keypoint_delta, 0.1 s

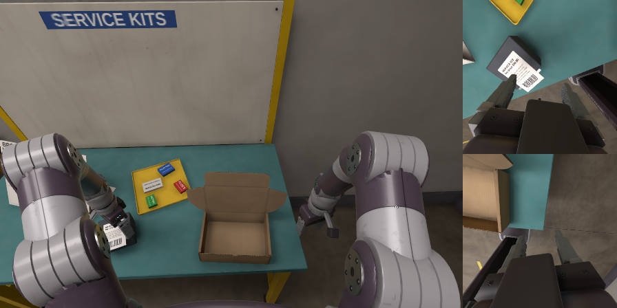R 262 712 371, -1 100 -1, 95 1 32, 60. L -387 731 386, 0 100 -1, 83 -1 -56, 92. Base. Camera 891, 0 70 71, 100 0 0

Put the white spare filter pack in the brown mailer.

R502500500 L502499500499501500499501500 B502507492
